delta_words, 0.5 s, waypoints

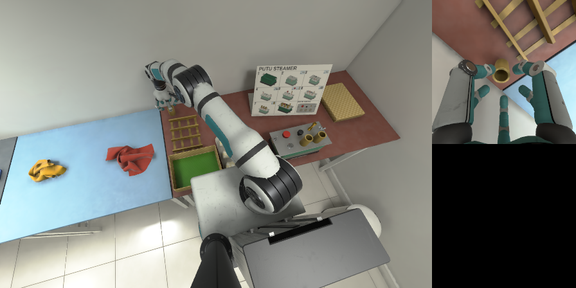R -287 839 661, 0 100 0, -99 0 -16, 61, tips 0 -38 146, 37 -12 146, 23 31 147, -23 31 147, -36 -12 147. Base. Camera 936, 0 90 43, 100 0 0

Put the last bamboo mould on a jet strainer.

R right 5 down 17 away 4 tipaway 0 close 11t500506500i496501500m497496500r503496500l505502500 B500500500
